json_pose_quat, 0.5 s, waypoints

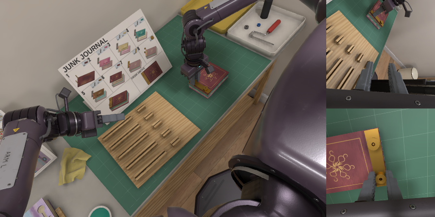R 469 -235 58, 0 0 -100, 16 99 0, 18. L 496 133 250, -32 -76 -57, -71 -21 67, 26. Base. Camera 118 250 831, 41 -33 -85, -77 -63 -13
{"right": {"position": [0.469, -0.235, 0.058], "rotation": [0.002, -0.081, -0.997, -0.002], "gripper": 0.018}, "left": {"position": [0.496, 0.133, 0.250], "rotation": [0.463, 0.775, -0.428, 0.052], "gripper": 0.026}, "base": [0.000, 0.000, 0.000]}

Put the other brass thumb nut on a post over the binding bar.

{"right": {"position": [0.471, -0.234, 0.058], "rotation": [0.001, -0.554, -0.833, -0.002], "gripper": 0.000}}
